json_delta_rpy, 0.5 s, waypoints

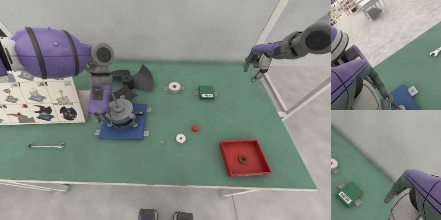R 530 -268 201, 0 0 -100, 97 23 0, 22, tips 15 21 124, 15 73 126, 7 43 74, -10 40 66. L 381 255 90, 6 5 -100, 100 1 6, 0, tips 18 -35 106, 19 -55 108, 7 -44 63, -11 -43 56. Base. Head 4 55. Camera 114 5 537, 57 4 -82, 8 -100 0

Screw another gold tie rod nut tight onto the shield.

{"right": {"position": {"x": 0.4, "y": 0.0, "z": 1.3}, "rotation": {"roll": 0.0, "pitch": -0.1, "yaw": 0.0}, "thumb": {"thumb_x": 0.1, "thumb_y": -0.2, "thumb_z": 0.0}, "index": {"index_x": 0.0, "index_y": -0.8, "index_z": 0.0}, "middle": {"middle_x": 0.0, "middle_y": 0.7, "middle_z": -0.7}, "ring": {"ring_x": 0.0, "ring_y": 0.0, "ring_z": 0.1}}, "left": {"position": {"x": -2.1, "y": 2.6, "z": -1.1}, "rotation": {"roll": 0.2, "pitch": 0.2, "yaw": -32.3}, "grip": 0.01, "thumb": {"thumb_x": 0.8, "thumb_y": -5.8, "thumb_z": -2.8}, "index": {"index_x": 1.1, "index_y": 6.0, "index_z": -3.0}, "ring": {"ring_x": 0.0, "ring_y": 0.0, "ring_z": -0.1}}}
